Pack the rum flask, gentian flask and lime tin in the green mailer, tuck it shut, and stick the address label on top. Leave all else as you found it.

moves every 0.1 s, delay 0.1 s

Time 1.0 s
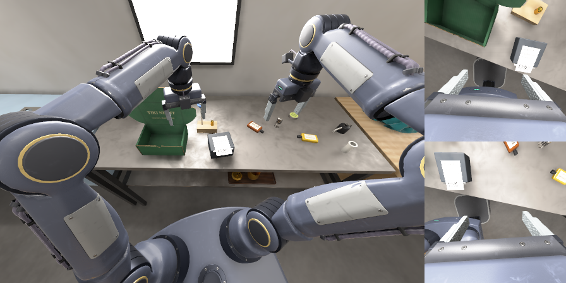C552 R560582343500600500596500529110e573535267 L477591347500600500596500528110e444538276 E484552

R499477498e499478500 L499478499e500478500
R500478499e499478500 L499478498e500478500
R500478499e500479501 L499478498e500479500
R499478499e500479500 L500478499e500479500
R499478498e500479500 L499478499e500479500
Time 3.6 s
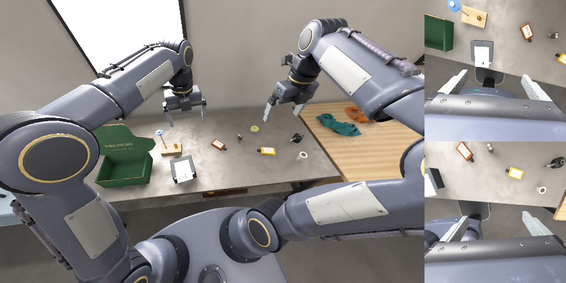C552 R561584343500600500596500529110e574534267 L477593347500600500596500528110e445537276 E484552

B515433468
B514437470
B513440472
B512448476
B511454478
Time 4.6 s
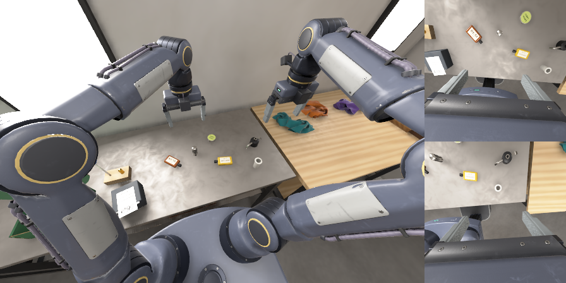C552 R560584343500600500596500529110e572534266 L476593347500600500596500528110e443537275 E484552

hold
hold
hold
hold
hold
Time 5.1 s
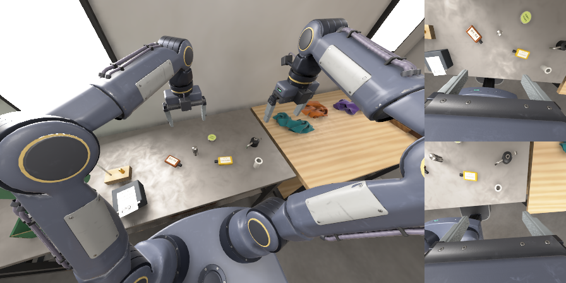C552 R560584343500600500596500529110e573534267 L477593347500600500596500528110e444537276 E484552

hold
E512502
E538505
E573509
E604513
E621516
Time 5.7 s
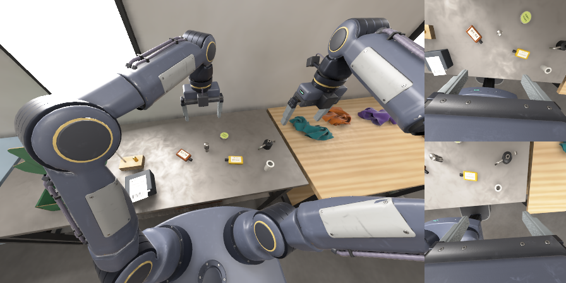C553 R579584332500600500599500512110e578534254 L497593350500600500599500511110e453537285 E494553

E620516
E600513
E565508
hold
hold
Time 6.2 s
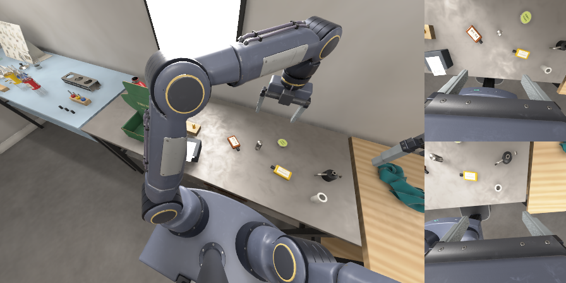C557 R619582280500600500592500460110e579532213 L557591336500600500592500460110e486535302 E524557

hold
hold
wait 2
R498509510500497500500 L495512505501497500496
R497519522500494500494 L490527512501493500488
R496529534501489501500 L485541520502488501500
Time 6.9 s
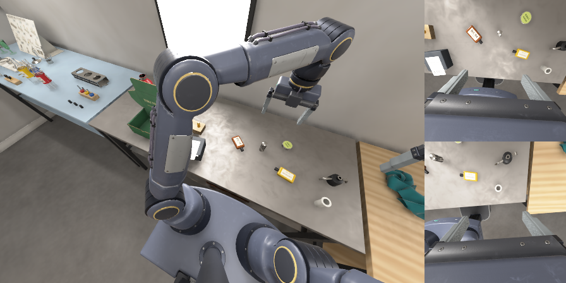C557 R620584278500600500591500459110e579532212 L559593336500600500591500459110e488535303 E525557

R496534541502486501490 L483548524504484501487
R496538545502483502500 L482553525505480500500
R496539546502481501495 L481555525504478499491
R496540547502479501500 L481556525504478498500
R495540547502478501496 L481556526504478498497
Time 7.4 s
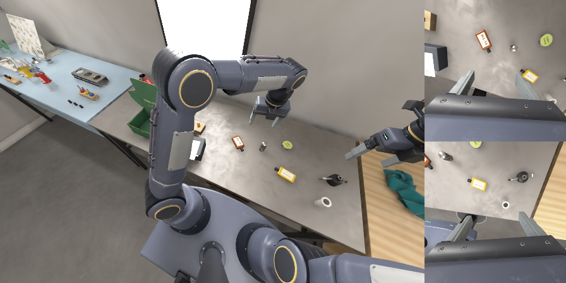C557 R619602299497600501599503484095e583531230 L552618347498600506599502488081e488537306 E525557

R496539546503479501500 L482554525503480498500
R495540546503479500495 L482555524501481499500
R496540546503479499500 L483554521501484500500
R495541547503478499500 L485553518501485500500
R496540546503478500500 L490542512501489500500
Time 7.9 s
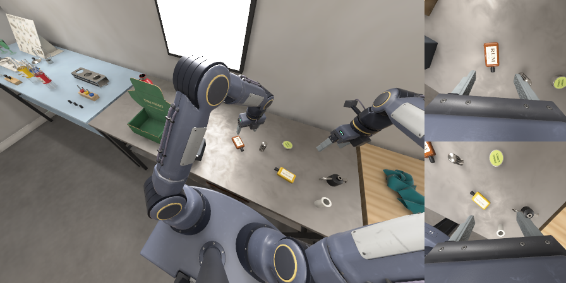C557 R617624324495600503597504523086e590538254 L542649360497600509597501524078e495544314 E525557

R496541545503477500500 L494531506501492499500
R496542545503477500500 L497517502
R495542544503478500497 L499505500501499500500
R495543540503478500497
R497543535504479499497
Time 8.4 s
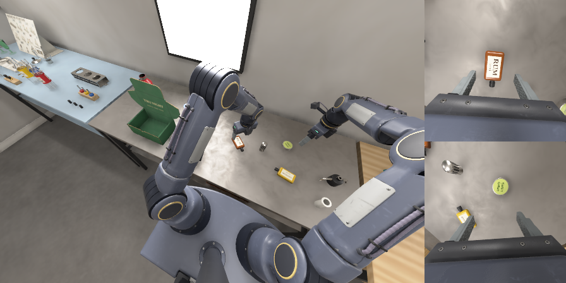C557 R615645347493600504580503560086e596554277 L540663364496599510593500536078e501550318 E525557

R498537524503483499500
R498527513502488500500
R499514505502494500500
R500504501
L499499499
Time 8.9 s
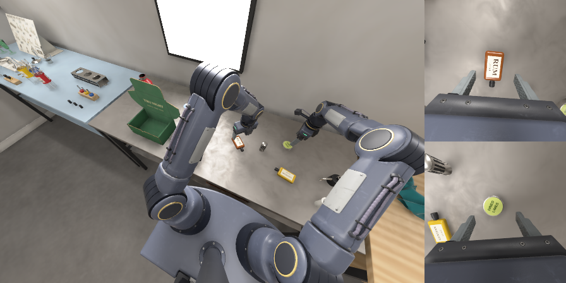C557 R614663358491599506562501579083e599568288 L540663364496599510593500536078e501550318 E525557

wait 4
L499499499
R498498499
L498499499
hold
L499499499
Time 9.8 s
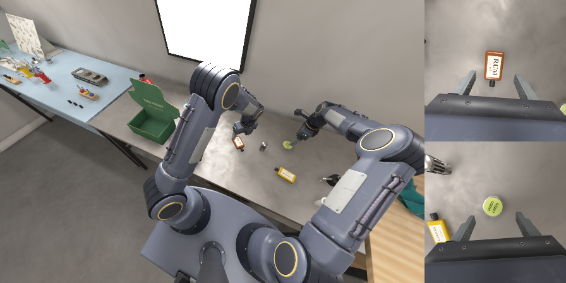C557 R614662358492599507562500579083e599567287 L540662364496599510593500536078e501550318 E525557

hold
R499501499 L499501499
R495510499 L499510499
R492521499 L498522500500501500500
R492531499 L497531501
R495534499 L497534501500501500500
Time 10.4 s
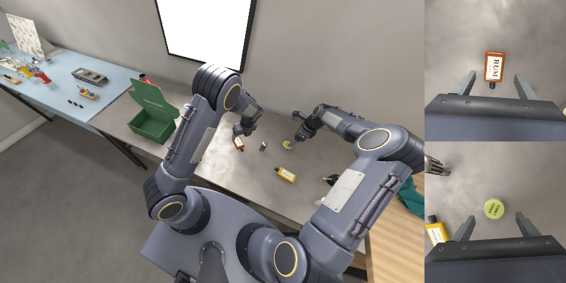C557 R612667358492599507562500579083e599569289 L539667364496599510594500535078e503552320 E525557

R497529498 L498529500
R499521498 L499521500
R500510499 L499510500
L499502499
hold
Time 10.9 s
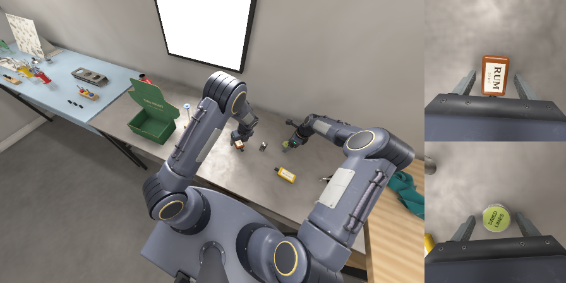C557 R611680358491599506562500579083e600576292 L539680364496599510594500534078e507559324 E525557

R499499499500500500492 L499499499500500499492
hold
hold
R499499500500500500492
L500499499500500500492
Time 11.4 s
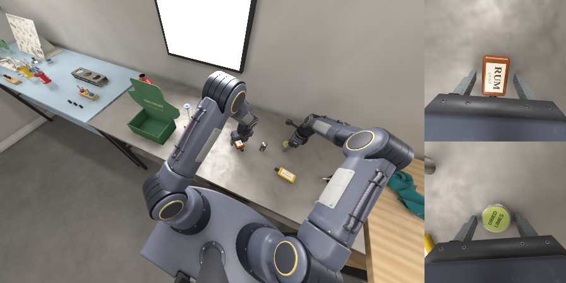C557 R611680358491599506562500579075e600576292 L539680364497599510594500534070e507559324 E525557

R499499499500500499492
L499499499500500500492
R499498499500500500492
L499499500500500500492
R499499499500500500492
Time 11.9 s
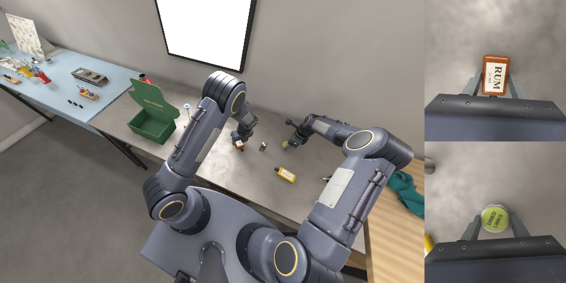C557 R611680358492599506562500579057e600576292 L539680364497599510594500534054e507559324 E525557

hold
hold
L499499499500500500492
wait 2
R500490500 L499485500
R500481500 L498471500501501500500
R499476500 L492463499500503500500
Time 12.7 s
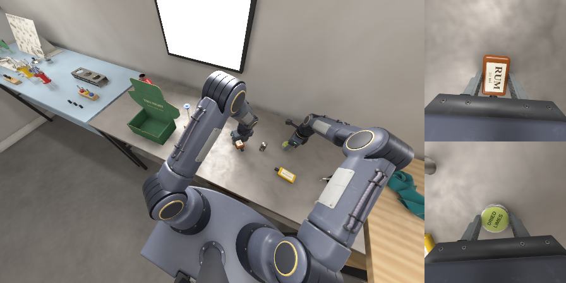C557 R611679358492599506562500579056e600575292 L539678364497599509594500534051e506558323 E525557

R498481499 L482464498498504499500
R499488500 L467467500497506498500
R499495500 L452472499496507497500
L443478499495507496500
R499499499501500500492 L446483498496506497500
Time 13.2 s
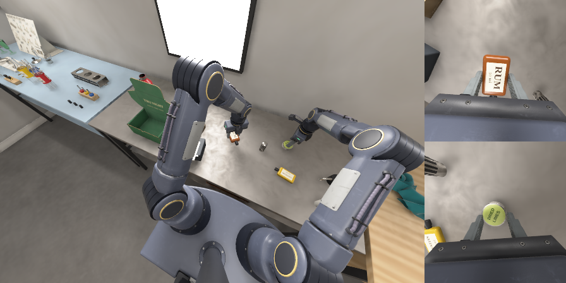C557 R611671358492599506562500579049e599571290 L526661364500600507597498526051e489545320 E525557

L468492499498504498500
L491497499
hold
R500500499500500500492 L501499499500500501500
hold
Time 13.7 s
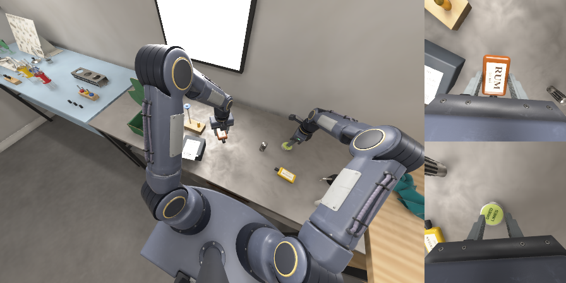C557 R611671358492599507562500579041e600571290 L512657364504600503598496520051e475541320 E525557

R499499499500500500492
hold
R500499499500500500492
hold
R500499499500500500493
